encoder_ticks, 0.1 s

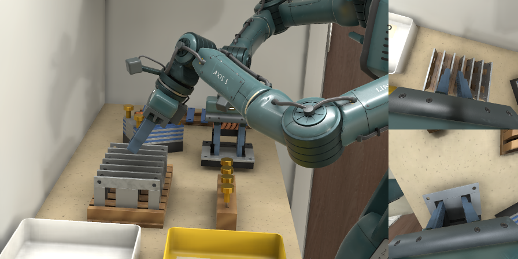R joints 66 60 -89 122 69 -79 -16, 355 -234 40, 0 1 -100, 98 -18 0, 40. L joints 63 6 -66 80 35 -85 52, 578 -29 132, 49 -9 -86, -17 -99 0, 17. Torso joints 426. Base. Camera 646 1118 553, -15 -94 -32, -99 14 5
2795,2734,1035,3431,2835,1150,1861,40,2769,2121,1301,2960,2451,1076,2643,17,426,0,0,2048

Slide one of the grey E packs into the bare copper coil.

2794,2743,1035,3433,2836,1152,1854,28,2769,2122,1301,2960,2451,1075,2644,17,426,0,0,2048
